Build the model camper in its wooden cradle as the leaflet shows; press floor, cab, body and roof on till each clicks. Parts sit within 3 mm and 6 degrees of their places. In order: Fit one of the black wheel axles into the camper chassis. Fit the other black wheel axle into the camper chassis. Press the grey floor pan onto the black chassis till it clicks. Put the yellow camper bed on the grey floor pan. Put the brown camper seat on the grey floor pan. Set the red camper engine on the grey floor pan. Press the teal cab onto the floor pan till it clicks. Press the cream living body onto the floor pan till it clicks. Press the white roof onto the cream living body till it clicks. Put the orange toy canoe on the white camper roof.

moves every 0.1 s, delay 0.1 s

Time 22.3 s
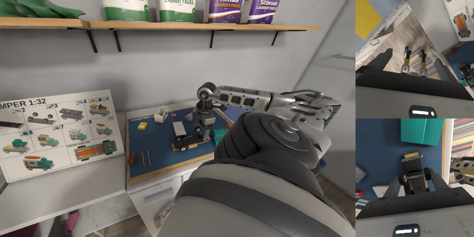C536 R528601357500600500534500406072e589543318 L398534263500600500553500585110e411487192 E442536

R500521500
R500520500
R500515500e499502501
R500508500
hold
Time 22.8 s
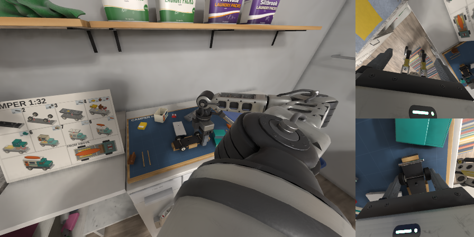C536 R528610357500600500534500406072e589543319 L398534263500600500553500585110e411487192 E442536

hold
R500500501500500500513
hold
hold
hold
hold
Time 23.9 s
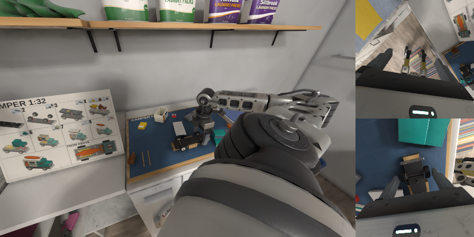C536 R528602357500600500533500406085e589543318 L398534263500600500553500585110e411487192 E442536

R501455508500511500489e495504505
R501472518500524500500
R500493527500535500500
R500504530499540500500
R501506531500541500500e488498515
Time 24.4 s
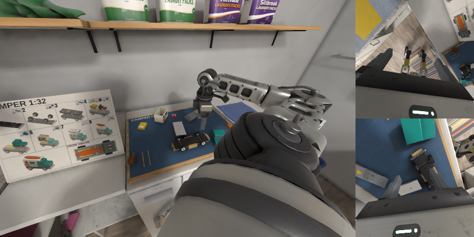C536 R528591368500600500484500401074e585542324 L398534263500600500553500585110e411487192 E442536

R501507531500541499500e488500514
R501507530501541500500
R500507530501540500500
R501507530500540500500
R501507530500541500500
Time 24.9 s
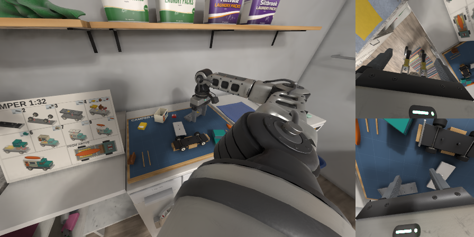C536 R529595385500600499419500441074e578540332 L398534263500600500553500585110e411487192 E442536

R501507530501541500500
R500507530501540500500
R500506530500540500500
R501507530500540500500
R501507530501540500500
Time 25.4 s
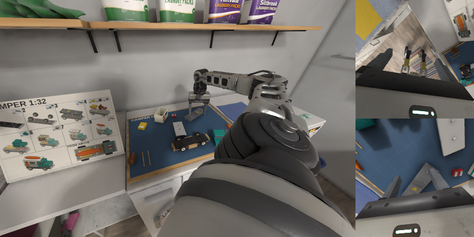C536 R529599401500600499401500515074e567536340 L398534263500600500553500585110e411487192 E442536

R501507530501540499500
R501507528500538499500
R500510522500530500500
R501511515501520500500
R501507508501510500500
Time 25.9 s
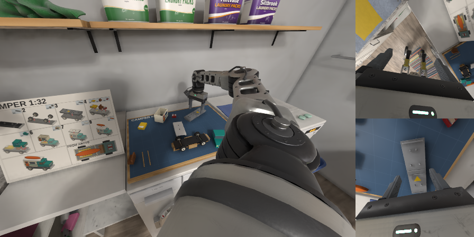C536 R530604414500600500428500570074e552535347 L398534263500600500553500585110e411487192 E442536

R500502503
hold
hold
R501507500
R501514499
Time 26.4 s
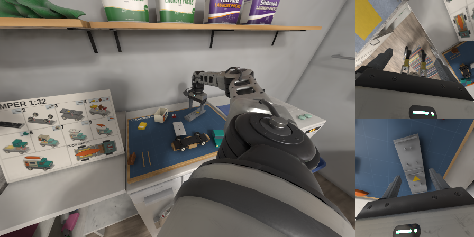C536 R530606415500600500430500571074e551535348 L398534263500600500553500585110e411487192 E442536

R500516499
R500512500
R500507500
R500504500500500500472
hold
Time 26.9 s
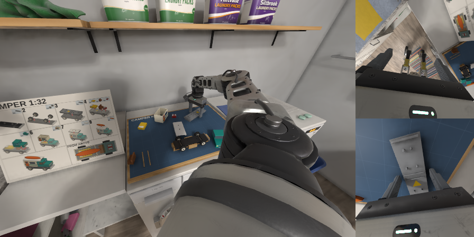C536 R530611415500600500430500571072e549537348 L398534263500600500553500585110e411487192 E442536

hold
hold
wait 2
R498491493500491500500
R496482486500480500500
R494482479500470500500
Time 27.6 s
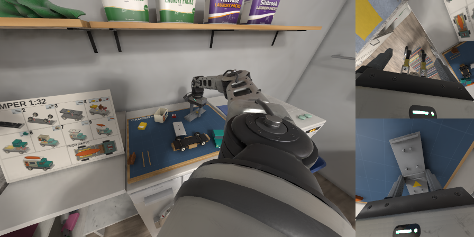C536 R529609413500600500423500564055e555535346 L398534263500600500553500585110e411487192 E442536

R492487474500464500500
R491491473499461500500
R492493472499460500500
R492493472500461500500
R492494472500461500500
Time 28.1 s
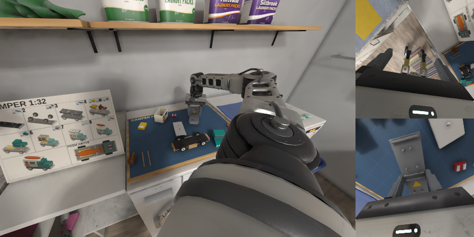C536 R525603399500600500400500498055e567535340 L398534263500600500553500585110e411487192 E442536

R491495473499461500500
R491495473499461500500
R492496472499460500500e511503490
R492496472500460500500e511505491
R491496473500461500500
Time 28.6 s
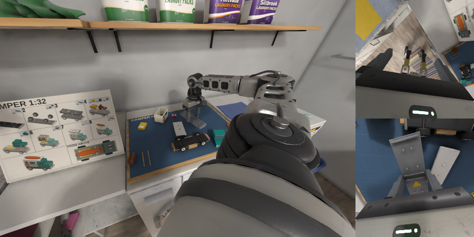C536 R520600383500600500429500430055e574537335 L398534263500600500553500585110e411487192 E442536

R492496473499461500500
R492497473499461500500
R492498472499461500500
R492499473500461500500e506503494
R492501475500464500500
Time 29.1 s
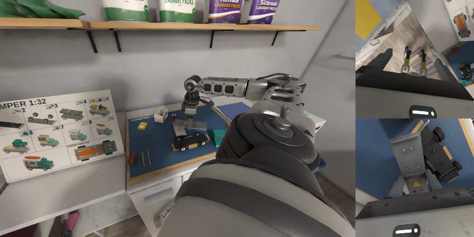C536 R516598368500600500496500400055e578537332 L398534263500600500553500585110e411487192 E442536

R493506481499472500500
R496509487499482500500
R498506494500491500500
hold
R500500500
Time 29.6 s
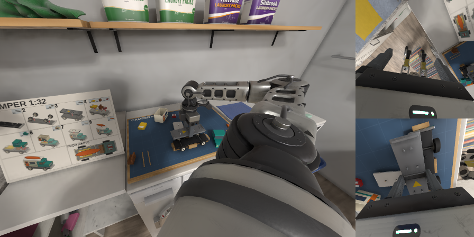C536 R513601361500600500534500406055e579537331 L398534263500600500553500585110e411487192 E442536

hold
R501500498
R505500488
R508501478
R507501480
R504501489
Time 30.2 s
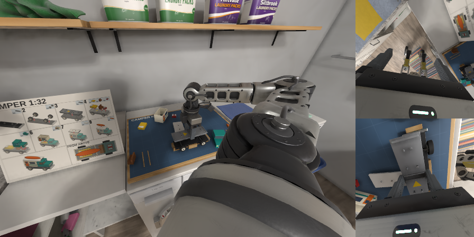C536 R516601354500600500534500406055e582537328 L398534263500600500553500585110e411487192 E442536

R501504496
R500507498
R500509499
R500510500
R501507501e499504500
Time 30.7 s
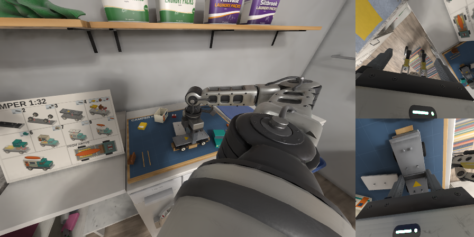C536 R516605352500600500534500406055e582536328 L398534263500600500553500585110e411487192 E442536

hold
hold
R501503500
hold
R500506500
R500509500
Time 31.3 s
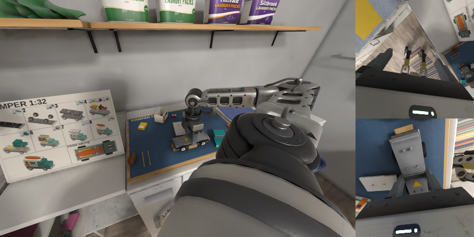C536 R516605353500600500534500406055e582538328 L398534263500600500553500585110e411487192 E442536

R501513500
R501516500
hold
hold
R501510501
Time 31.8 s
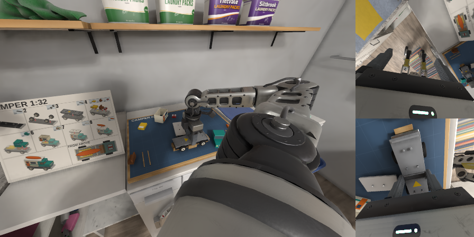C536 R516606353500600500534500406055e582537328 L398535263500600500553500585110e411487193 E442536

R501504501
R501500501
R500496501
R500495500
hold
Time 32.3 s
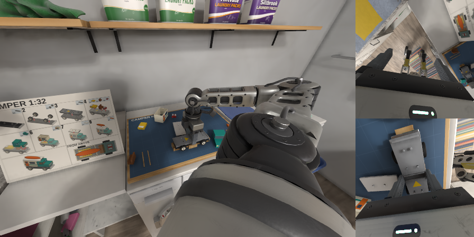C536 R516604352500600500534500406055e583537327 L398534263500600500553500585110e411487192 E442536

hold
hold
R500502500
R500503500
R500503500
R500502500500500500513
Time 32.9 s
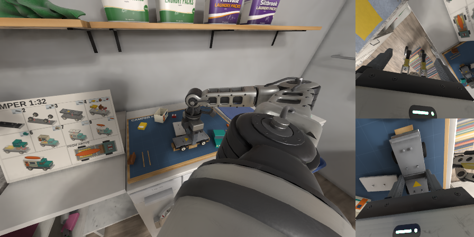C536 R516605352500600500534500406055e582537327 L398534263500600500553500585110e411487192 E442536

hold
hold
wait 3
R499485501
R495470502500498500500
R482466508500491500500
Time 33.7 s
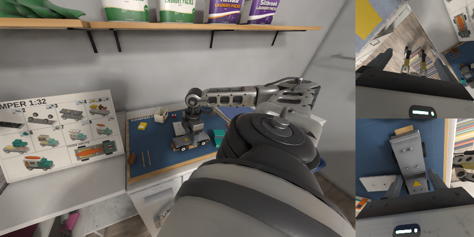C536 R516601353500600500534500406068e583537327 L398534263500600500553500585110e411487192 E442536

R467470516500484500494
R456483522500480500500
R450496524500477500494
R449505525500476500500
R449509525500477500500
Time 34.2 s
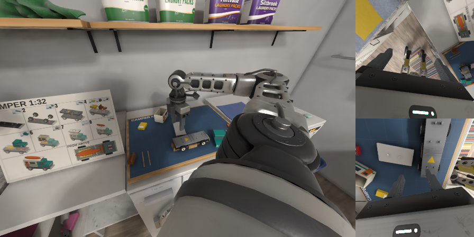C536 R495591363500600500564500423056e561534344 L398534263500600500553500585110e411487192 E442536

R449512525500477500500e447495520 Le500500501
R449515525501476500500e446494515
R450515525501476501500e445499511
R451515524500477501500e445504506
R454516524501479500500e444506502
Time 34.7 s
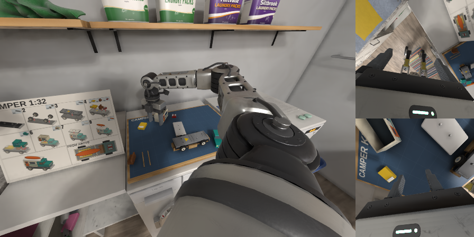C536 R467598376500600499591499459056e530533352 L398534263500600500553500585110e411487192 E442536

R458516522501480500500
R468515516501485501500
R479512511501490501500
R491507507
R498503502
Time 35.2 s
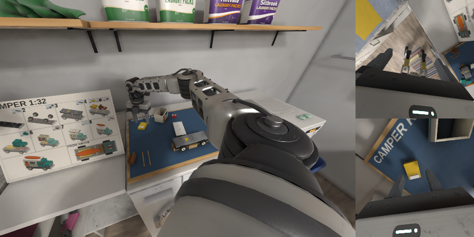C536 R449605385500600500599500486056e510537349 L398534263500600500553500585110e411487192 E442536

R501501501500500500500
hold
hold
R500507500
R501513499
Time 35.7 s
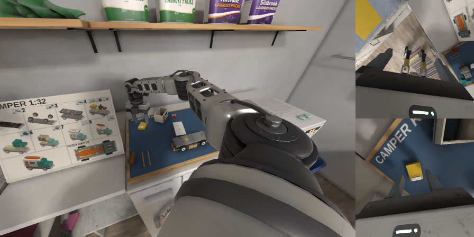C536 R449606385500600500599500486056e509538349 L398534263500600500553500585110e411487192 E442536

R501515499500499500500
R500512500
R500507500
R500504500500500500478
hold
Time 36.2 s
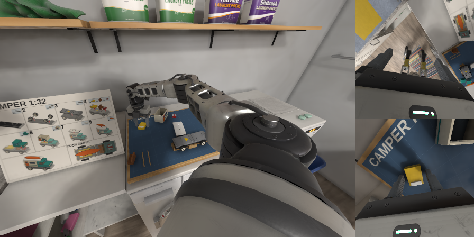C536 R449612385500600500599500487056e509540349 L398534263500600500553500585110e411487192 E442536

hold
hold
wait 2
R507490495500504500500
R517481489500510500500
R530481482500516500500
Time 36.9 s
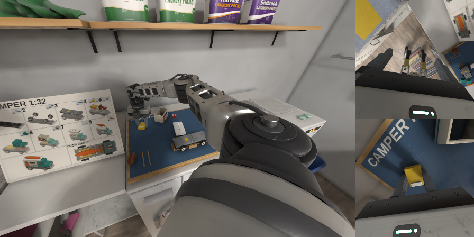C536 R451609384500600500599500483038e515538350 L398534263500600500553500585110e411487192 E442536

R540485475500522500500
R544488471500525500500
R546489470499525500500
R546491470499526500500
R546492471499526500500
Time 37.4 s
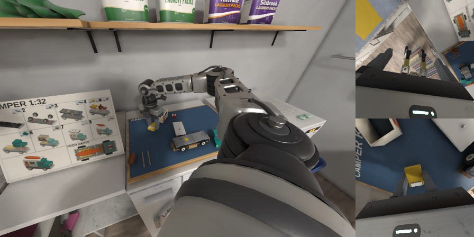C536 R473602369500600500582501443038e545534350 L398534263500600500553500585110e411487192 E442536

R547493471499526499500
R547493470499526499500
R544494472500525500500
R540497475500522500500
R530501481499517499500e529504480
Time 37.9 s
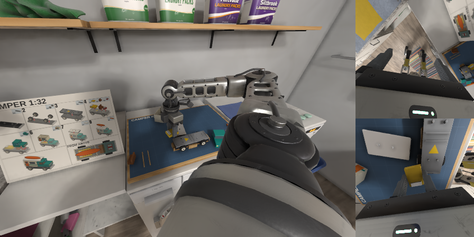C536 R498598353499600501547501412038e571535338 L398534263500600500553500585110e411487192 E442536

R519503488499511499500e517504486
R509502494499505500500e508503492
R503501498500502500500
hold
hold
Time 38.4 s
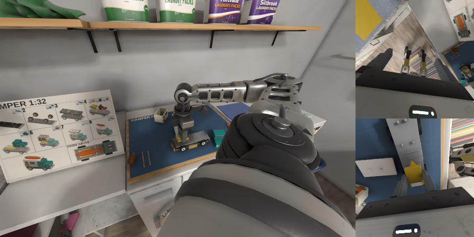C536 R505599349500600500533500406038e576536334 L398534263500600500553500585110e411487192 E442536

R500503500
R501506500
R500509501500499500500
R500509501
R500506500
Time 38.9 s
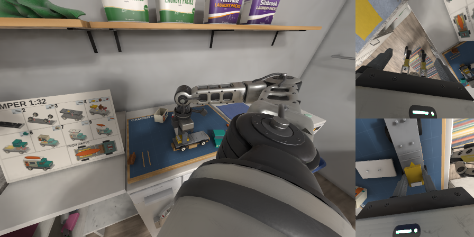C536 R506602349500600500534500406038e575536334 L398534263500600500553500585110e411487192 E442536

hold
hold
hold
R500501500500500500512
R500500500
hold
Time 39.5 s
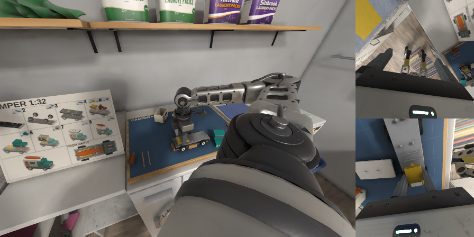C536 R506603349500600500534500406050e575536334 L398534263500600500553500585110e411487192 E442536

hold
hold
hold
R498483499500501500510
R492468497500502500500
R474470491500504500500
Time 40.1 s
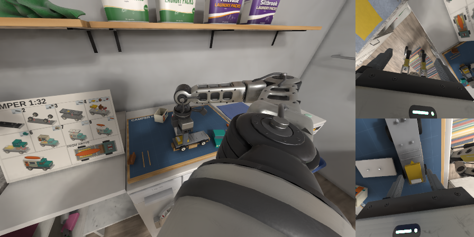C536 R504596348500600500532500405060e575536335 L398534263500600500553500585110e411487192 E442536

R455482484500507500500
R445497480500508499500
R443508478500509500500
R442513478500509500500
R442513479500509500500e434496515
